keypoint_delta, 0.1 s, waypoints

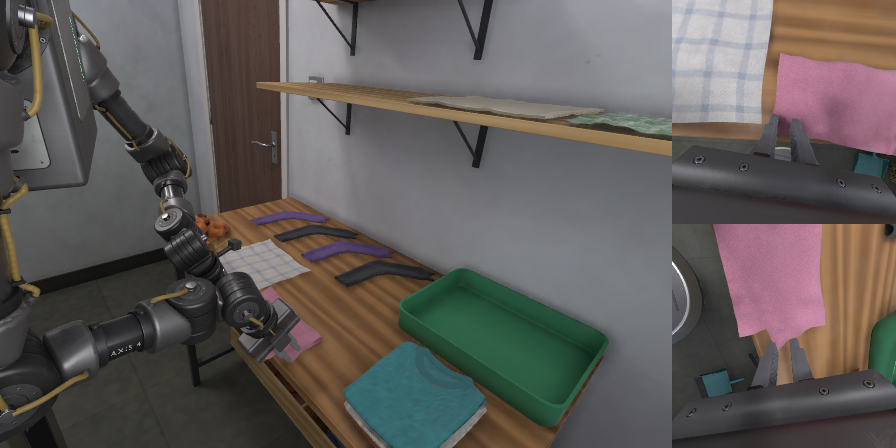R -69 559 573, 38 86 33, 65 -50 57, 18. L -222 562 745, 38 86 33, 54 8 -84, 18. Base. Camera 585, 2 41 91, 100 -5 0

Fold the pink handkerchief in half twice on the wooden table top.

R487488489501499500501499500 L488487493502500494498499502 B500500500
